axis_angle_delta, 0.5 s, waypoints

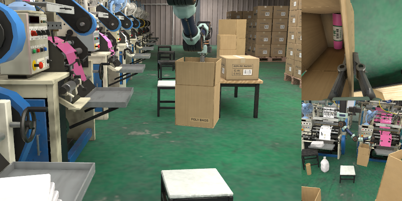R 534 -204 767, -3 1 -100, 92 -38 -3, 4. Base. Camera -1575 218 1017, 98 -6 -20, -6 -100 0

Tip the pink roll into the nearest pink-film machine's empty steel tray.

position: 0.0 0.0 0.2; rotation: 0.47 0.88 -0.02 1.0; gripper: 0.0
base: 16.2 1.5 2.4
